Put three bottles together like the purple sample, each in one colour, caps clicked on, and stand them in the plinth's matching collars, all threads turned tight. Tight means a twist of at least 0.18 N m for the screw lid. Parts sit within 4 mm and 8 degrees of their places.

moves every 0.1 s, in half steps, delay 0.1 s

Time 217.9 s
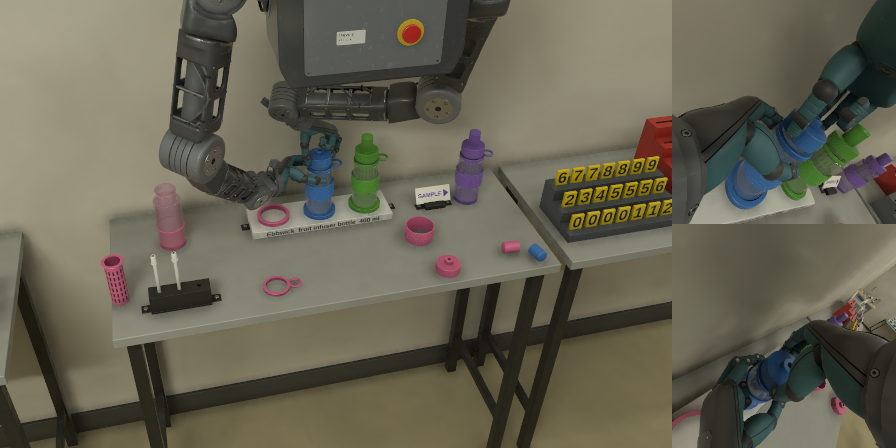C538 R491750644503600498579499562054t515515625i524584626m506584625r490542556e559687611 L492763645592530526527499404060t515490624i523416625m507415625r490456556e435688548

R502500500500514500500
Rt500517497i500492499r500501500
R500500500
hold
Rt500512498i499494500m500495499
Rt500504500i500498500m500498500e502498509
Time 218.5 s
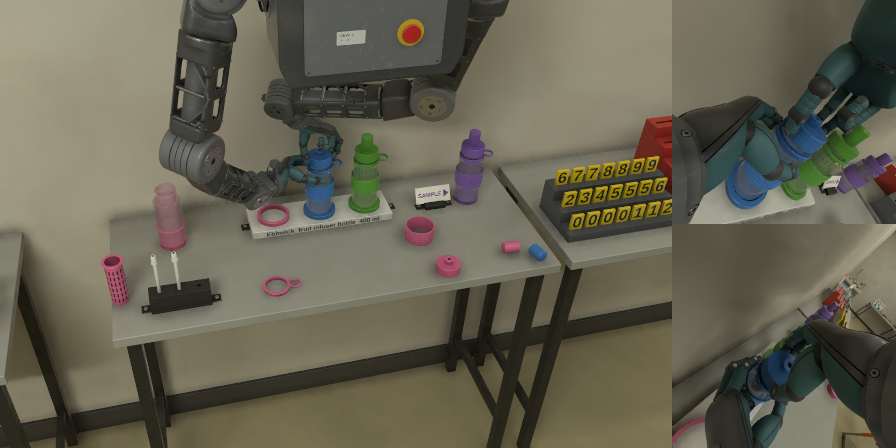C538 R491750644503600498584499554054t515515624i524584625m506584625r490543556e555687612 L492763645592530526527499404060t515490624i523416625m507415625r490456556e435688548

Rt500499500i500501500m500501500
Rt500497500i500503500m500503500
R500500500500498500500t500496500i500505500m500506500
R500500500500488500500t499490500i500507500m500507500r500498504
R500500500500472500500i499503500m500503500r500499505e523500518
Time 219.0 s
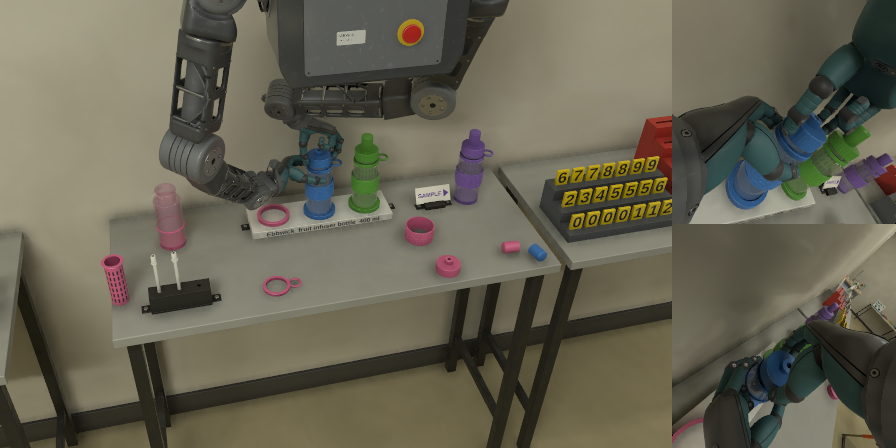C538 R491750644503600498582499557066t515509625i524589625m506590625r490543557e556686614 L491763645592530526527499404060t515490624i523416625m507415625r490456556e434688548

R500500500500444500500t500495500r500499505
R500500502500418500500r500499505
R500500500500404500500r500499505e580486553
R502500500500398502500r500499504
R502500500500394502500e585464567
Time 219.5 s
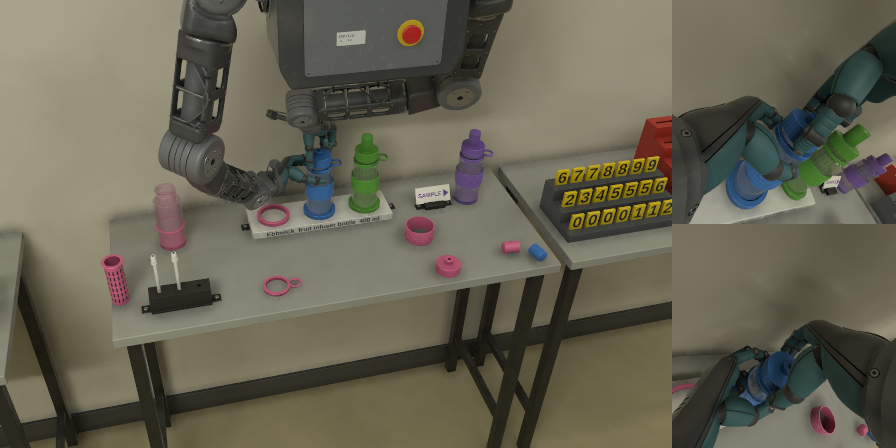C538 R491751644504600501530498595071t515504625i523590625m506590625r490541565e569685622 L491763645592530526527499404060t515490624i523416625m507415625r490456556e434688548

R502500499500394500500
R502500500500394500500e573444568
R500500500498394501500
R501498502498394501500e552430569
R502498500498394501500
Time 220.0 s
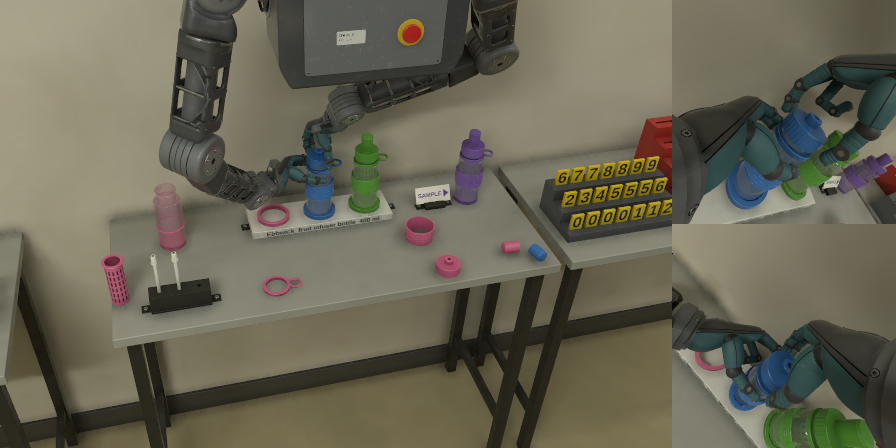C538 R492751644503600504428499570071t515504625i523590625m506590625r490540566e592668644 L492763645592530526527499404060t515490624i523416625m507415625r490456556e434688548

R502498500498398501500e507418576
R500498500498408501500t500504500i500495500m500495500
R499498504498434501500
R497500503498462501500i500495500m500495500
R498500501498484500500t500503500i500495500m500499500
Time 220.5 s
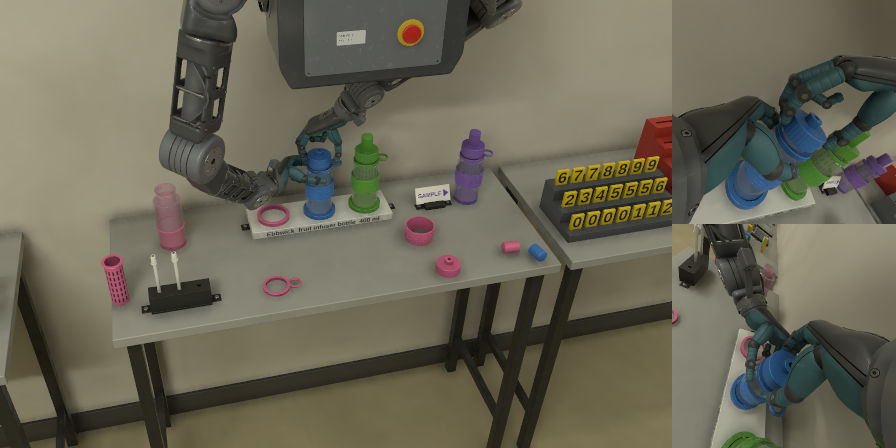C538 R493751644500600504400500508064t515507625i523586625m506586625r490540566e590652658 L492763645592530526527499404060t515490624i523416625m507415625r490456556e434688548

R500500502500496500500t500504500i500495500m500501500 Lt504458489
Ri501500500m500501500
Rt500504500i500501500
Rt500504500
Rt500504500
R500500500500508500500t500504500
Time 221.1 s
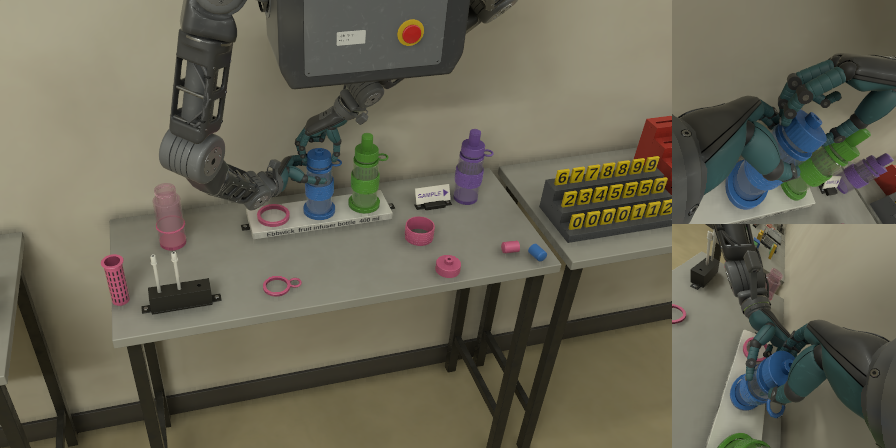C538 R493751644500600504400500504058t515513625i524585625m506586625r490540566e588650661 L492763645592530526527500404060t515490624i523416625m507415625r490456556e435688548

R498500500500520500500t500506499i500496500m500496499
R499500498500542500500t501521496i499488499m500489498r500500497e525544465
R498500500500562500500t503534491i498481498m500482496
R498500500500572500500t504538489i498479497m499481496r500500497
R500500500500578500500t504539488i498477497m499479496r500500497e502564437
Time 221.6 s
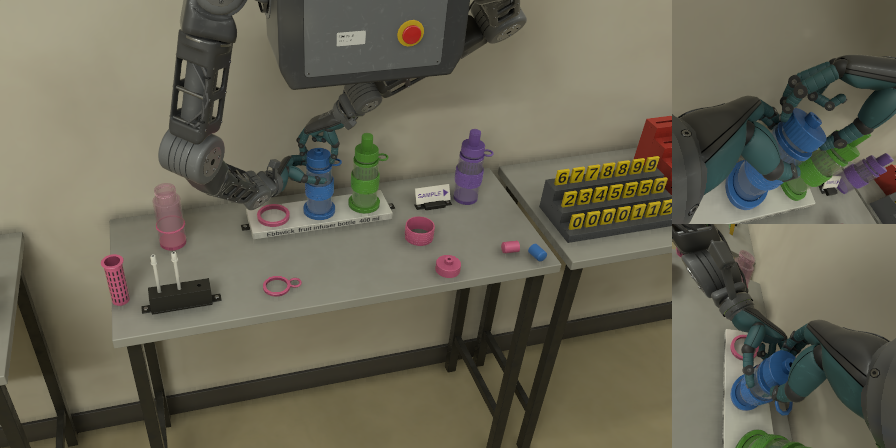C538 R492751644501600503408500539053t515516624i524583625m506584625r490540563e593659653 L492763645592530526527500404060t515490624i523416625m507415625r490456556e434688548

R500500502502582500500m500479495r500500497
R498500501502582500500m500479495r500500497e472556444
R498500500500580498500t505540487r500500497
R500500500500580498500
R500502500502580499500r500501498e446544449
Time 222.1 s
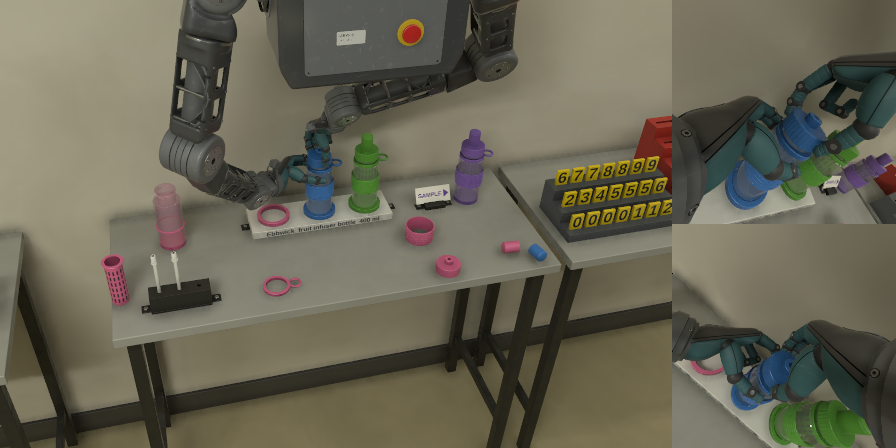C538 R492751644503600501460500592052t515516624i524582626m506583625r490540559e589675637 L492763645592530526527499404060t516490624i523416625m507415625r490456556e435688549

R500502500502580499500
R500500500500580498500
R500500500500578498500r500501499e437524455 Lt502459489
R500502500500566498500
R500500500500554500500
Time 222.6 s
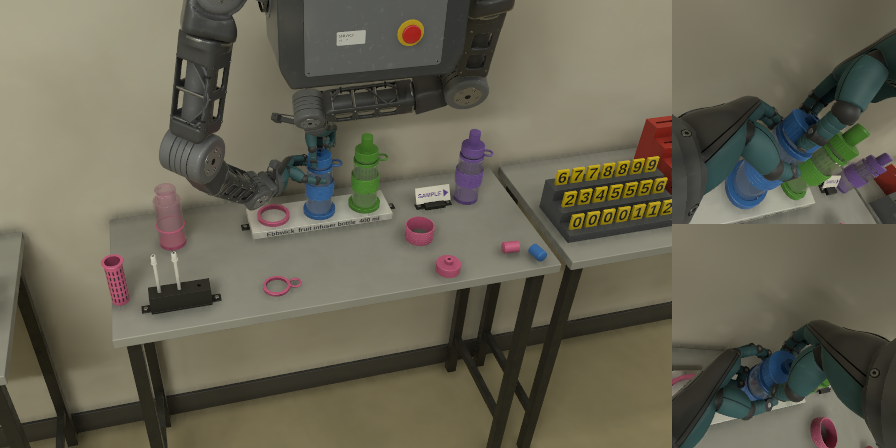C538 R491751644503600500533499594052t516516625i524582626m506583625r490542557e573685623 L492763645592530526527500404060t515490624i523416625m507415625r490456556e435688548

R502500500500542500500r500501499
R502500500500534498500
R500500500500532498500
R500500500500532500500
R502502500500530500500
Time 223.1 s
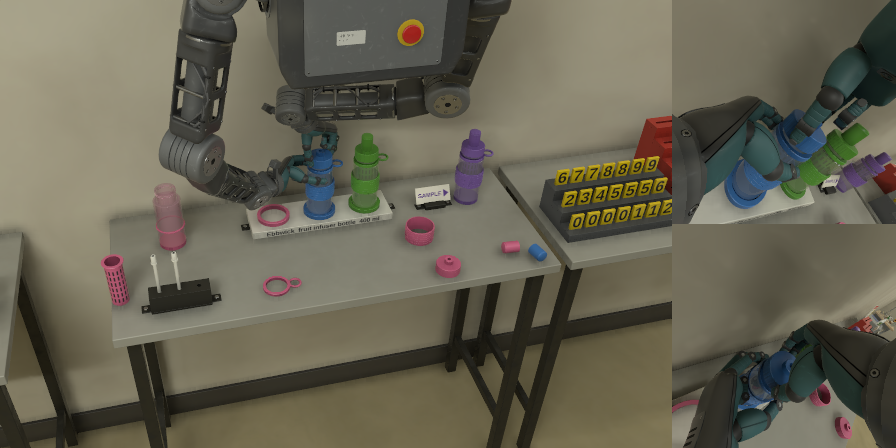C538 R491751644503600500565498576052t512516624i525582626m507584625r490543556e563687616 L492763644592530525526500404060t514491624i524416625m507415625r490456556e434688548

R502502499498530500500t510540487e477498493
R500500498498528500500
R500500500500522500500
R500500498500512500500
Rt512540487i496479496
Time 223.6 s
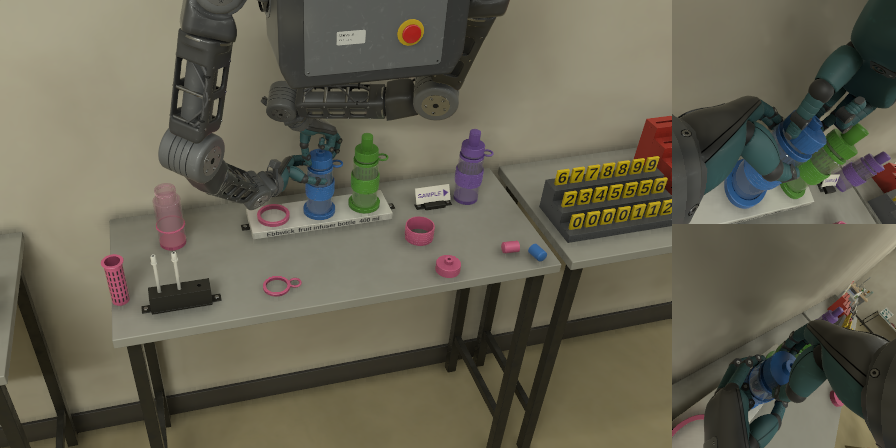C538 R491751644503600499581498559052t511516624i526581626m508584625r490543556e557686614 L492763644592530525526500403060t514491624i524416625m507415625r490456556e434688549

R502500500
hold
Rt510531492i497484498m498484497 Lt504467494i498515498m499515497
Rt503511499i499495500m499495500 Lt501489500i499505500m500505500
Rt500499500i500501500m500501500 L495502503500498500500t500501500i500499500m500499500
Rt500497500i500503500m500503500 Lt500503500i500497500m500497500
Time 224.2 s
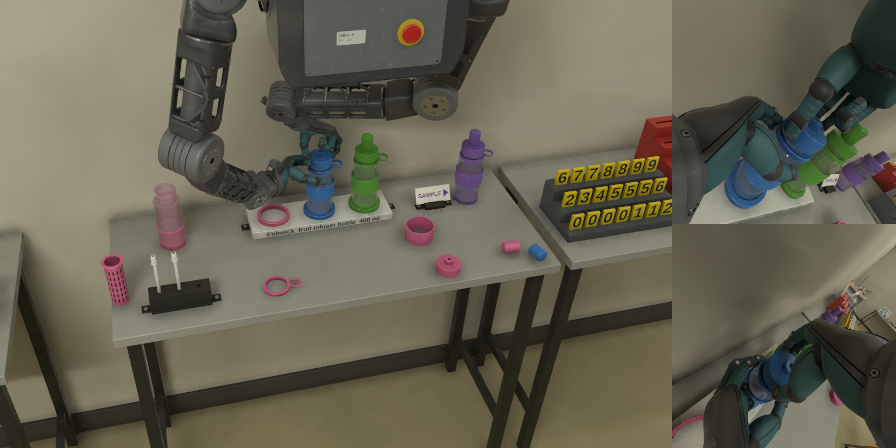C538 R491751644503600499581498559053t511514624i526581626m507584626r490543556e557686613 L492763644592530524526500403062t514493624i524416625m507415625r490456556e434688549

Rt500496500i500505500m500505500 L498500501500496500500t500504500i500494500m500495500
Rt502483499i499515500m500515500r500498504 Lt500515499i500484500m500485500r500502504
Rt503486500i498513500m499510500r500497506 Lt500512500i500489500m499490500r500503506
Rt503492500i498505500m499502500r500497507 L500500500t501506500r500503507
R498498501t502500500i499497499m499496499r500499506 L499500498t501498501i500501500r500501505
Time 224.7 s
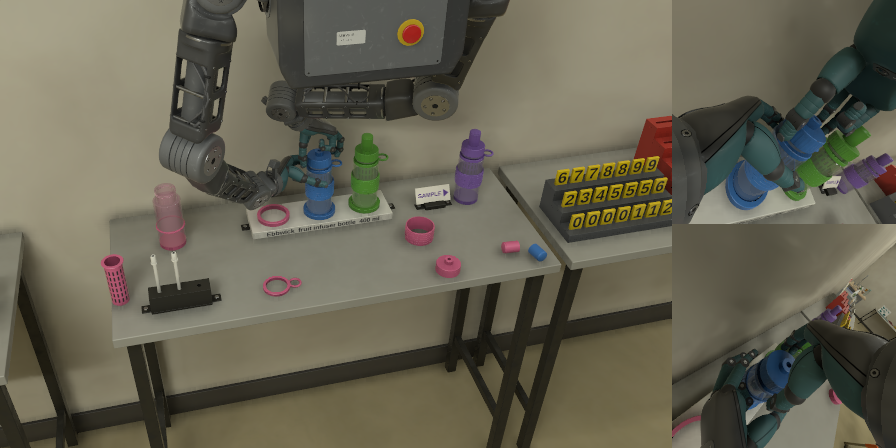C538 R491751644503600499581498558083t514499624i525597626m507597626r490540561e557687613 L491763645592530526527500404090t514507624i524402626m507402626r490459561e434688549

R500484500t501502500m500496500 L485496494r500500504
R500468498t500506500i500497500m500495500r500501503e506506485 L471490493t500498500
R510466490500504502500t500512500i500488500m500488500e501518422 L461486489
R529470482500510500500t500508500i500493500m500492500e501520387 L460486487500502500500r500500501
R542476477500514498500t501510500i499494500r500500499e505512397 L458486484t500498500i500501500m500502500
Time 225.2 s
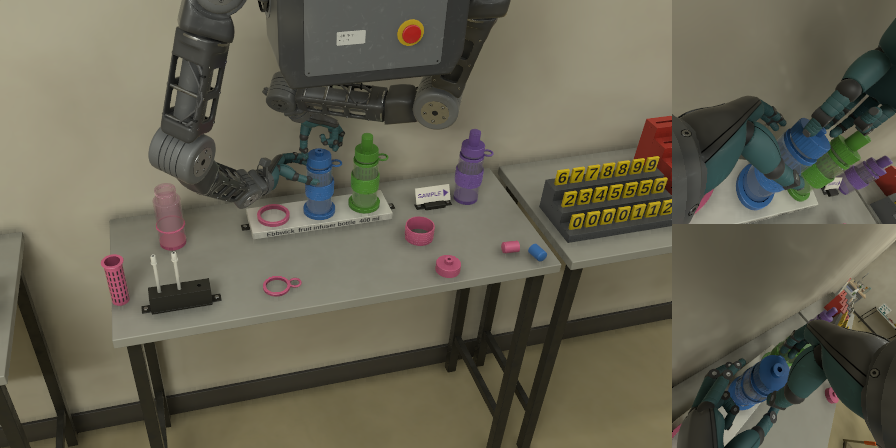C538 R493744643501600498583500556063t515508624i524586626m506585625r490540566e558688606 L485761643592530526527500404086t515504624i524403626m506402625r490460565e430687546

R560478473502520499500t500504500i500496500m500496500r500500499e515504399 L454478479499510506500t500488500i500511500m500512500e449478480
R582484457502528499500t500508500i500495500m500495500e528498389 L447470463497522514500t500488500
R595494446500532498500t500499500i500499500m500499500r500500501e537492394 L448468451498530518500t500489500i500510500m500512500
R600500449500534498500t500499500i500499500m500499500e543488409 L453468454498532518500t500489500i500510500m500512500
R603506456500532498500 L459470456498534516500t500489500i500511500m500512500
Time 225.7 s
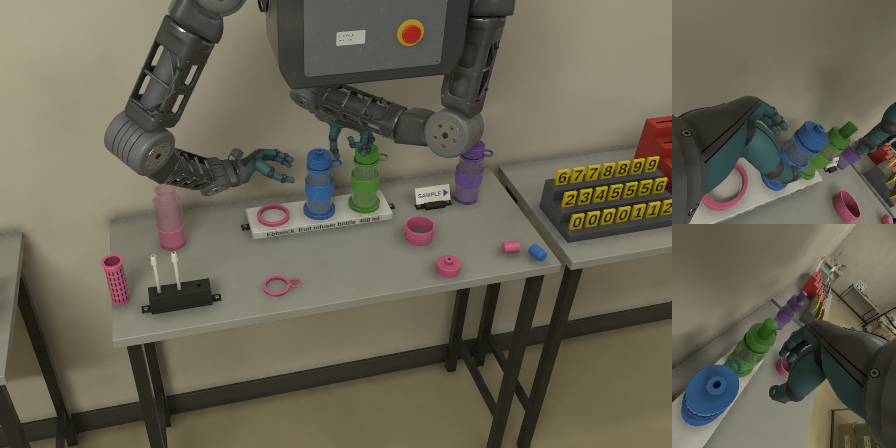C538 R513740632501600498594500535051t515515624i524581625m506581625r490540566e563689577 L472754633591541509510500400060t515491624i524415626m506416626r490460566e412678542

R603512462500528498500 L459470456500534516500t500490500i500511500m500512500
R603520472499524498500 L461470456502532519500t500491500m500506500
R603528481498522500500 L461472456502532519500t500498500i500506500m500504500
R602538493498518500500 L462474458504534517500t500497500
R600544501496514499500e552488487 L463476457505534515500t500497499i500504499m500503499
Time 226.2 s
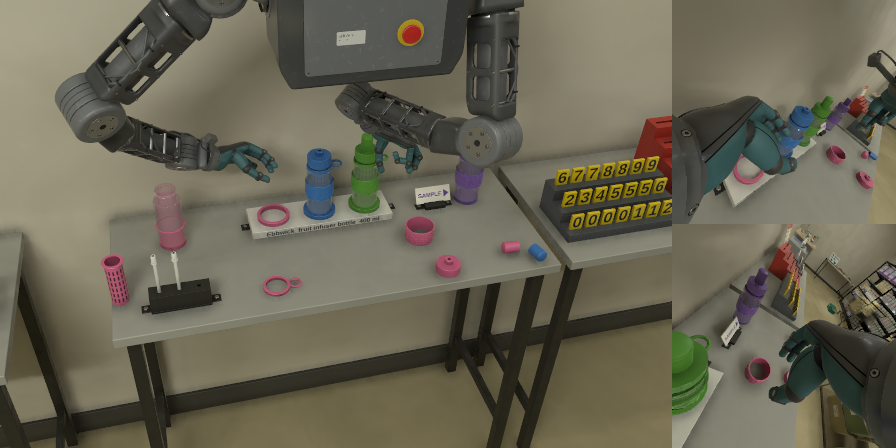C538 R541745625501600496599500512052t515513624i524580625m506580625r490540566e579685562 L460747620581556483479500402034t515479625i524429626m506430626r490460566e392662544

R598546502496508499500m500501500e553488494 L465478455507532516500t500499500i500501500m500501500
R598546502e555484492 L465478457506532518500t500499500
R599546496499498498500e558480491 L465480455506532518500
R600542492499496498500e562474490 L463482457509532516500t500499500
R602540485500492500500 L465484455511532515500
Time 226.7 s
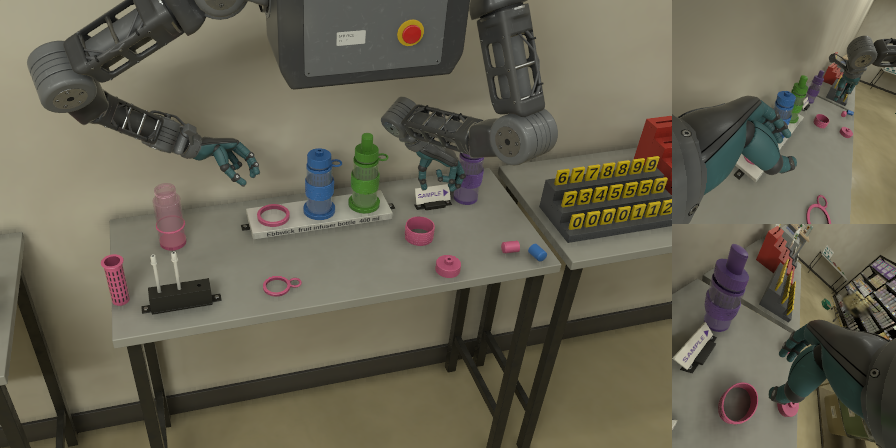C538 R568758625502600494600499508052t515513624i524580625m506581625r490540566e594680559 L450742607562570465451500413031t515476624i524430626m506431626r490460566e381648546

R601538480502486500500 L467486455511534515500
R600536476502482500500 L467488455511534513500
R600536474502482500500e570454491 L465490455511532513500
R601534472502480499500e569452495 L468492454513532513500
R599532470504478499500e563450496 L469494456514532511500
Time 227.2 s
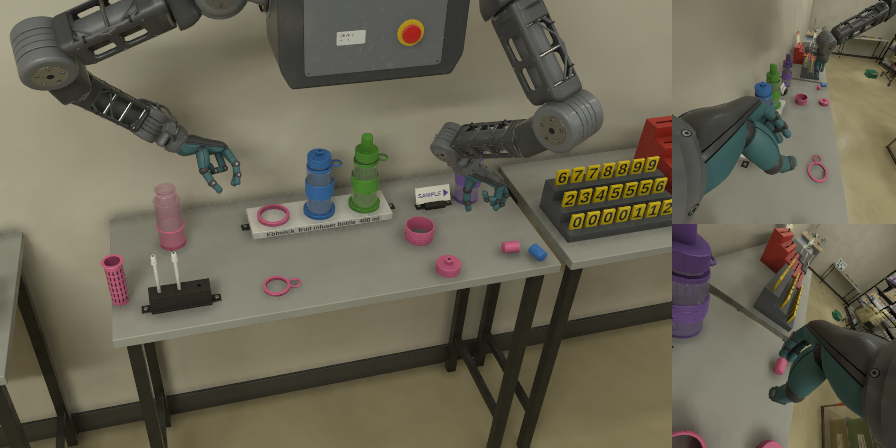C538 R596769619502600495598499522052t515513624i524580625m506581625r490540566e612670555 L440739594540581457427500432030t515476624i524430626m506431626r490460566e376637545

R600532468504478501500e556450498 L469496458514532511500
R600534468504476501500e551454503 L471498456516532510500
R597536469504476501500e539462507 L473502457516532510500
R591538470504480501500e529474509 L473504457517532508500
R571534477502484500500 L473506459519532508500
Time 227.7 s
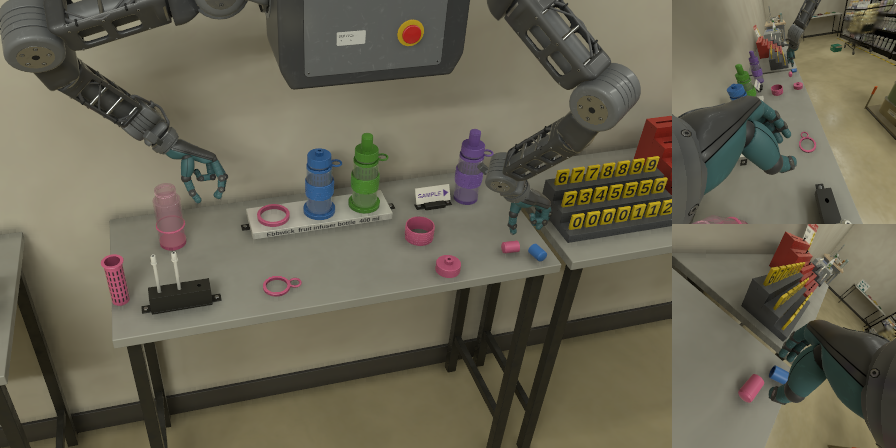C538 R623779610502600499591498542052t515513624i524580625m506581625r490540566e627657556 L431739582518591462410500457030t515476624i524430626m506431626r490460566e374628544

R542530485500490500500 L475510457519532506500
R520518492500496500500 L475512459518530504500
L476512460518530504500
L476514460519532504500
L476516460520532503500
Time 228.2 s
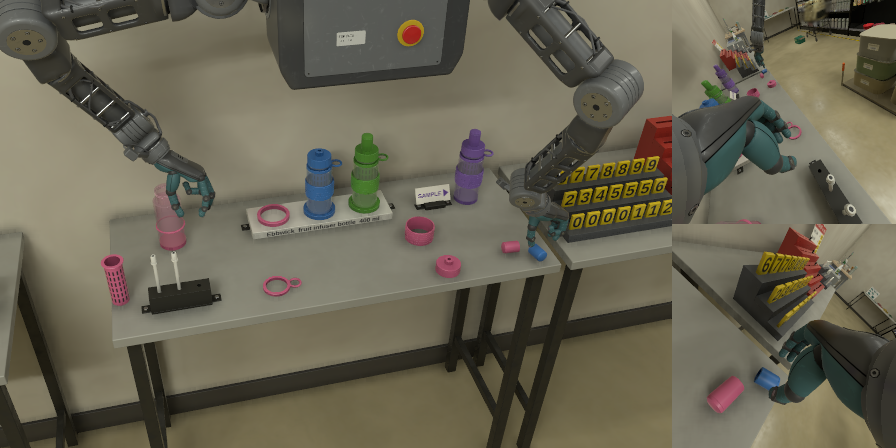C538 R632784607502600499588498548052t515513624i524580625m506581625r490540566e628656557 L423742571504597476401500486030t515476624i524430626m506431626r490460566e373621543

R498502500 L476520460518532500500
L476522462518532500500
L478524462519530498500
L478528462519528498500
L482528471515522497500
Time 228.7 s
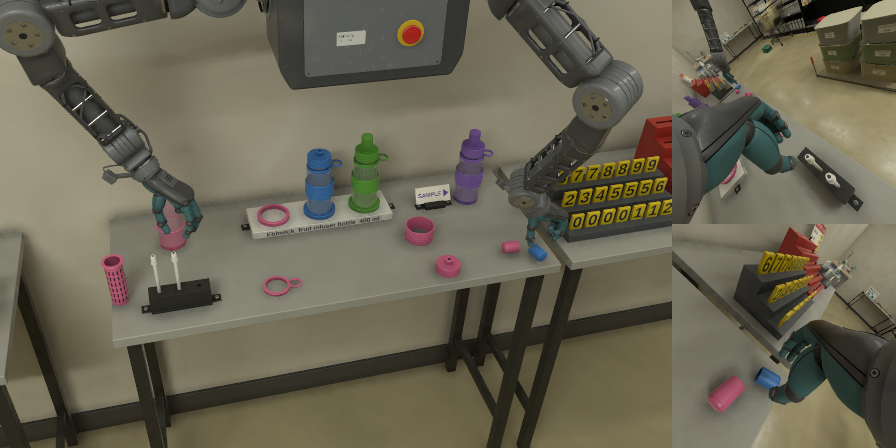C538 R632784607502600499588498548052t515513624i524580625m506581625r490540566e628657557 L417748561500600493401501515030t515476624i524430626m506431626r490460566e373619542

L490526481509514498500
L494518492504508499500
L499508498
hold
L500500500
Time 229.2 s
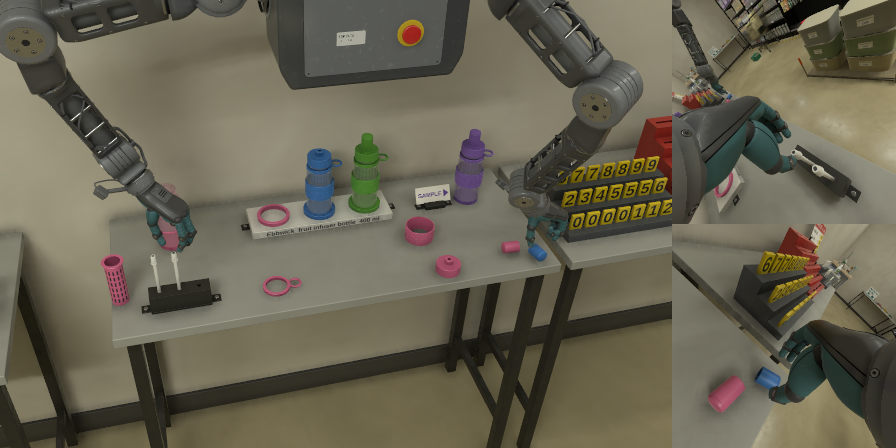C538 R632784607502600499588498548052t515513624i524580625m506581625r490540566e628657557 L415753558501600500403501525030t515476624i524430626m506431626r490460566e373622541

Lt500498500i500503500m500503500
L500506500t500497499i500504499m500502499
L500514498t500499500m500502500
L500522498t500499500m500501500
L500530500t500496499i499503499m500503499r500500498
L500532500t499500500i500500501m500501500r500500499
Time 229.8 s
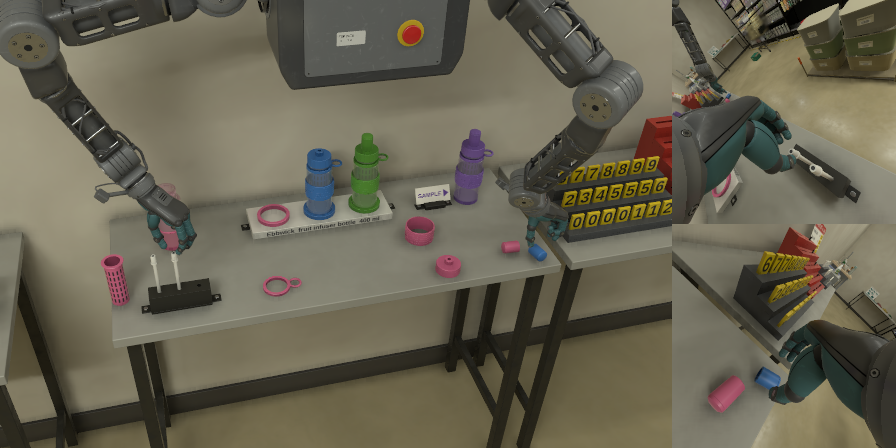C538 R632784607502600499588498548052t515513624i524580625m506581625r490540566e628657557 L415756558501600500403501525025t515474624i524435625m506433625r490460566e374625540

L500526500t500499500i500499500m500501500r501500500
L498514500t500502501i500499501r500500501
Lt500497500i500505500m500505500
Lt500496500i500504500
L500500500t500495500i500506500m500505500
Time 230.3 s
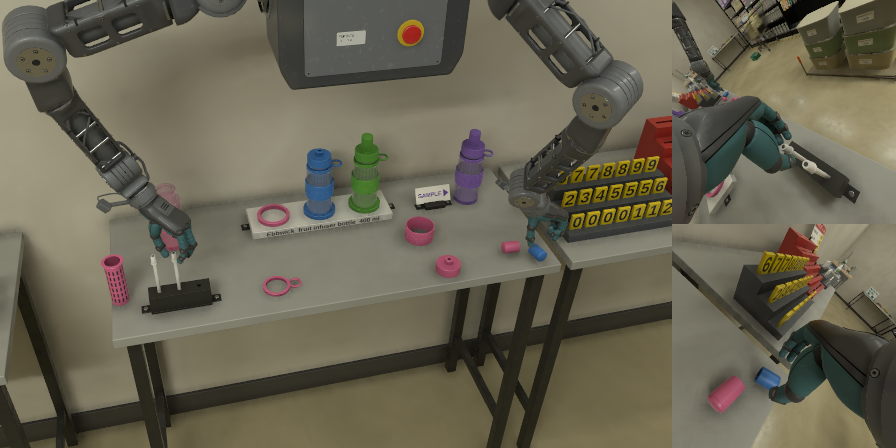C538 R632784607502600499588498548052t515513624i524580625m506581625r490540566e628657557 L415761558501600500403501525022t515473624i524436626m506436625r490460566e375630540

Lt500496500i500505500m500505500
Lt500497500i500505500m500505500
Lt500496500i500506500m500505500
Lt500496500i500506500m500505500
Lt500501500i500506500m500501500
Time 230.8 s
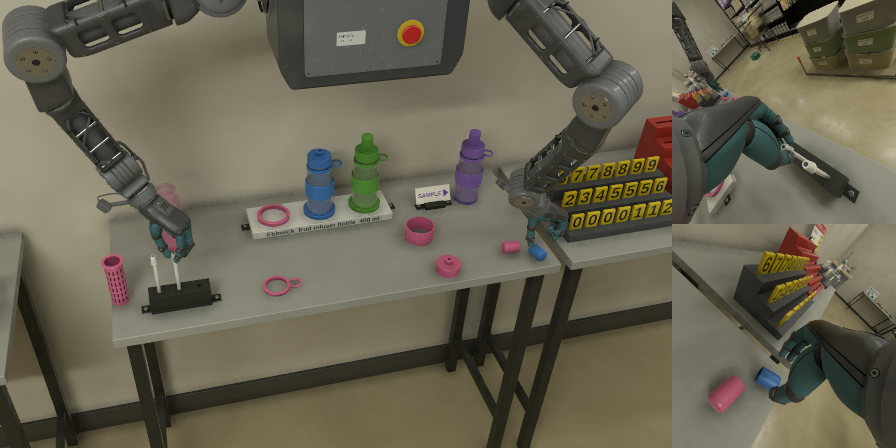C538 R632784607502600499588498548052t515513624i524580625m506581625r490540566e628657557 L415761558501600500403501525008t515467624i524444626m506444625r490460566e375630540

Lt500497499i499501499m500502499r500500499
Lt500495498m500502498r500500497
Lt500493499i500500499m500503499
L500488500i500502499r500500497
L500472500m500504499r500499498
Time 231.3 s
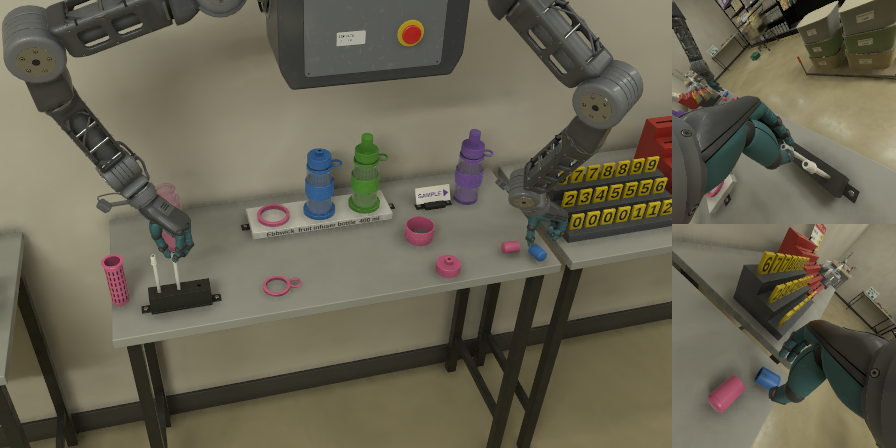C538 R632784607502600499588498548052t515513624i524580625m506581625r490540566e628657557 L415761558501600500403501525005t515466624i523446625m507445625r490460563e375630540

L500448502r500499498
L501426502
L516418518498502500500
L537426543
L553436564498504500500
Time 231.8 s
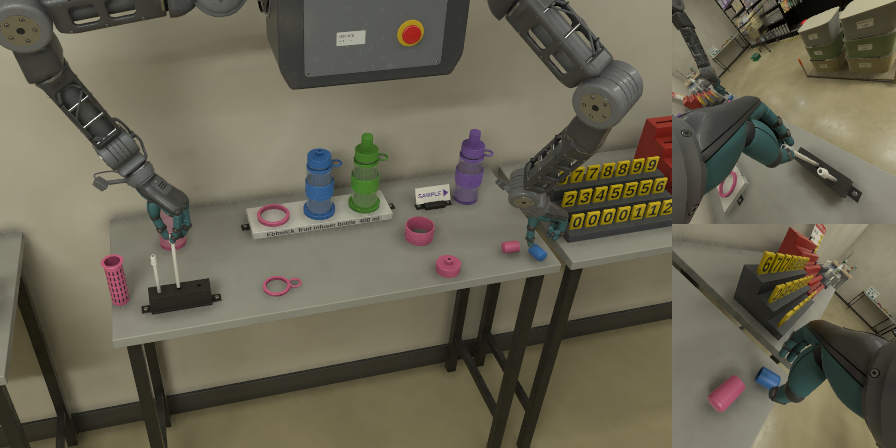C538 R631784607502600499588499548052t515513624i524580625m506581625r490540566e628657557 L417744561500600499403501526004t515466625i524447625m507445626r490459561e372614543

L558444571498506501500
L560450571498504501500
L561454574498504500500
L563454574
L563454574500502500500
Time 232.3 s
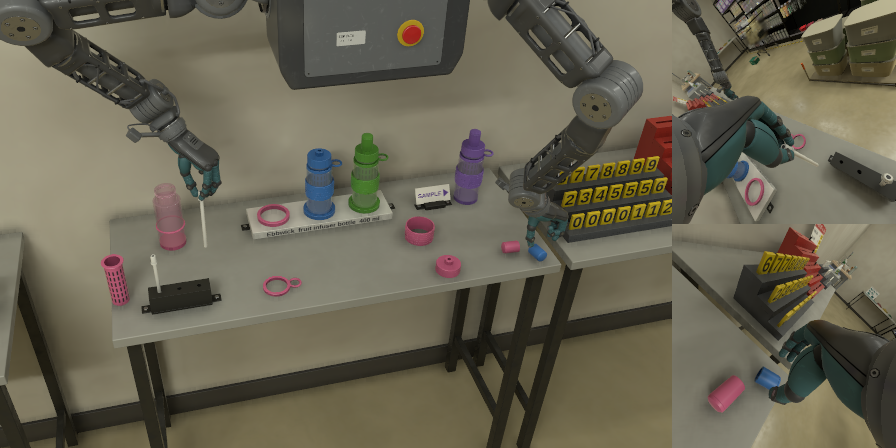C538 R632784607502600499588498548052t515513624i524580625m506581625r490540566e628657557 L431731578499600497404500529004t515466625i524447625m507445626r490459561e372616543

L563454572
L563456572
L561456574502498499500
L561456574505496497500
L563458574507496497500
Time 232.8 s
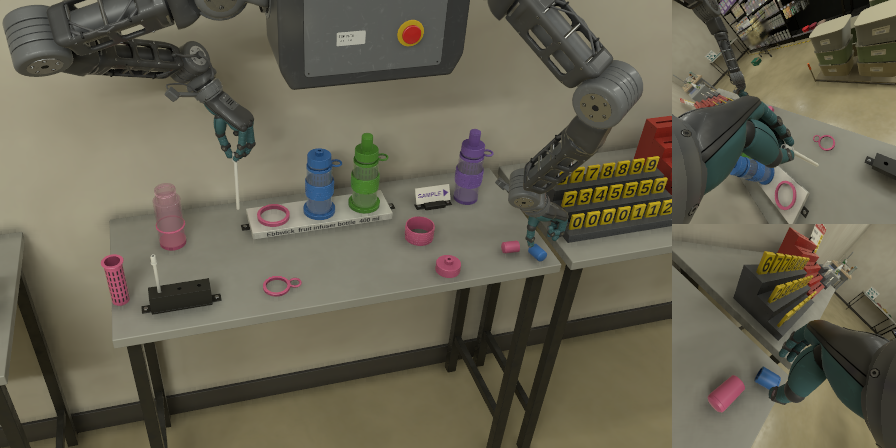C538 R632784607502600499588498548052t515513624i524580625m506581625r490540566e628657557 L448718598499600498405500530004t515466625i524447625m507445626r490459561e375634547

L565462574507494497500
L567464573504492499500i500501500m499505498
L567466573502490499500
L571470574502488499500
L572474572500486500500
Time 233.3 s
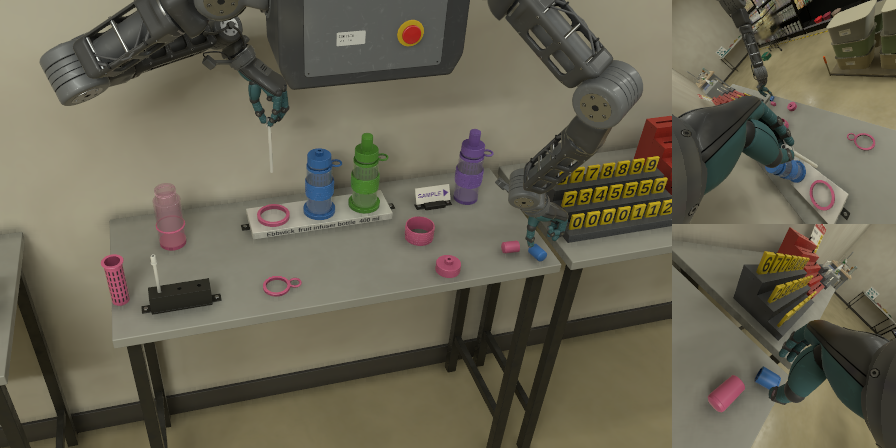C538 R632784607502600499588498548052t515513624i524580625m506581625r490540566e628657557 L466707619501600502403500524004t515466625i524447625m506445626r490459561e383655561

L574478572498484500500
L576482573498482500500
L573494568498482501500
L564510562498484501500t500494498
L544520541498490500500t500493498r500500499
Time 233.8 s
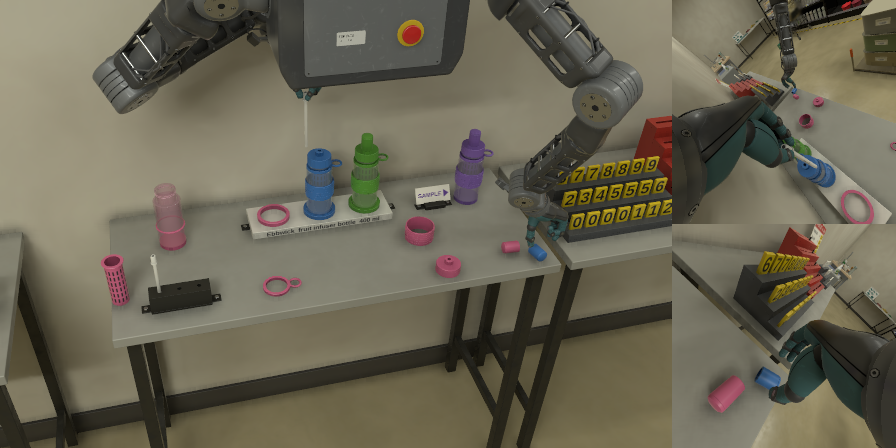C538 R632784607502600499588498548052t515513624i524580625m506581625r490540566e628657557 L486702639500600500400500509004t515466625i524447625m506445626r490459561e400669582

R500500500 L520522519i499502499m500505497
L505518505r500500499
hold
Lt499494498i500501500
Lt499495498m499504498
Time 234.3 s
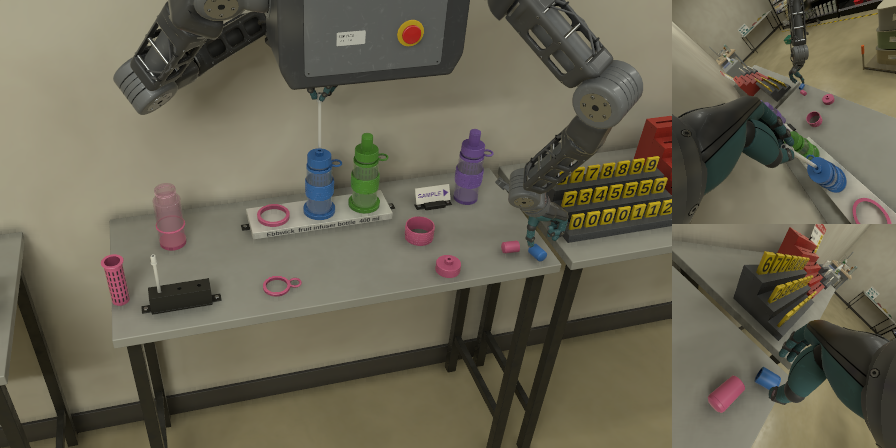C538 R632784607502600499588498548052t515513624i524580625m506581625r490540566e628657557 L492707644500600499400500504004t516465625i524447625m507445625r490459560e406672587

hold
L498506501
L497514503r500500501
L498512501
L500504500
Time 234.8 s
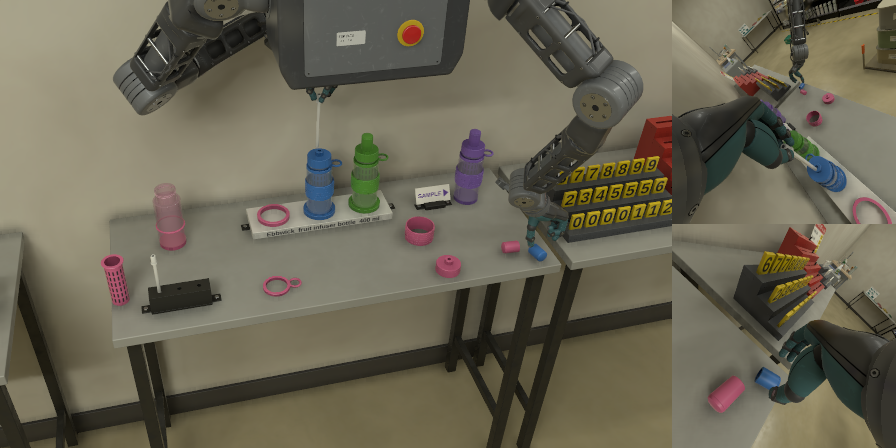C538 R632784607502600499588498548052t515513624i524580625m506581625r490540566e628657557 L492708645500600499400500504004t515465624i524447626m506445625r490459560e406672586

hold
hold
L507500497
L511500496
hold
L502500499
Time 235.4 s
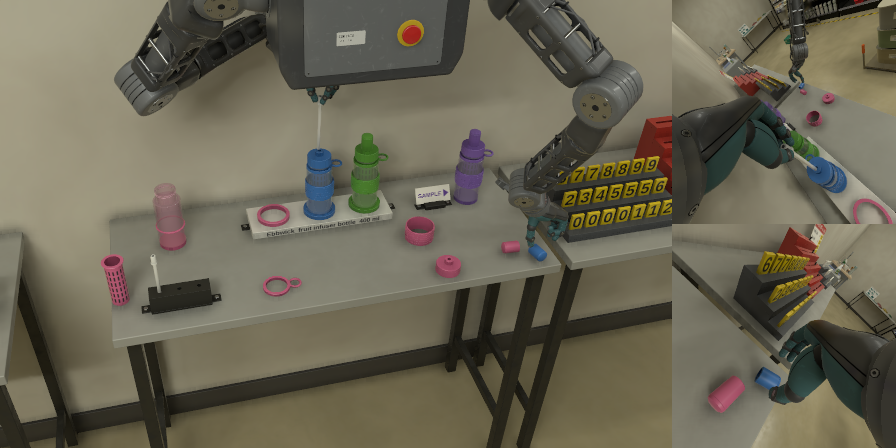C538 R632784607502600499588498548052t515513624i524580625m506581625r490540566e628657557 L493709644500600499400500504004t515465624i524447626m506445625r490459561e406672586

hold
hold
L500500498
hold
hold
hold
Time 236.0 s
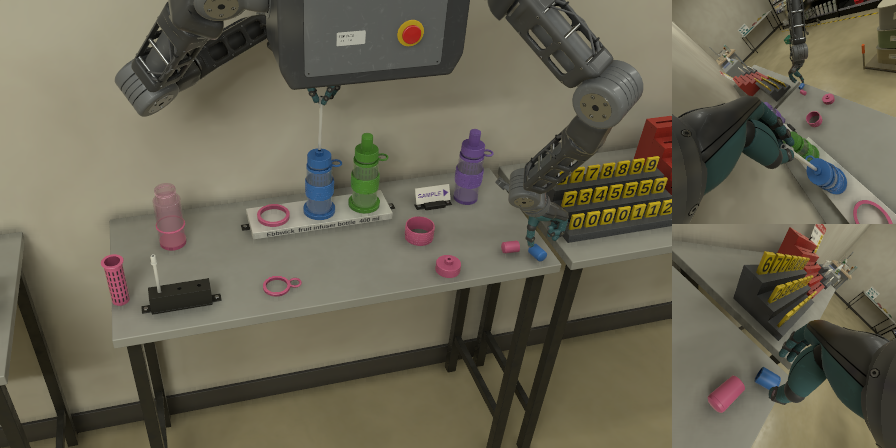C538 R632784607502600499588498548052t515513624i524580625m506581625r490540566e628657557 L493709644500600500400500504004t515465624i524447626m506445625r490459561e406673586

L500506500
L500512500
L500514500
L500512500
hold
hold
